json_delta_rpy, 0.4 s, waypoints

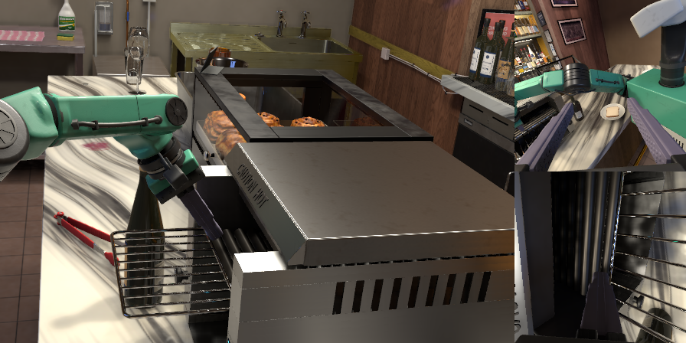R 589 -438 247, 16 -54 -82, -22 79 -57, 0. L 331 56 505, -47 -86 -18, -86 49 -13, 80. Camera -406 -481 743, 93 -2 -36, 1 -100 8

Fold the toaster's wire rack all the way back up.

{"right": {"position": {"x": -15.2, "y": 100.9, "z": 10.9}, "rotation": {"roll": 8.5, "pitch": 2.4, "yaw": 0.3}, "grip": 0.39}, "left": {"position": {"x": -0.7, "y": 2.2, "z": 0.1}, "rotation": {"roll": -0.1, "pitch": -0.1, "yaw": 0.0}}}
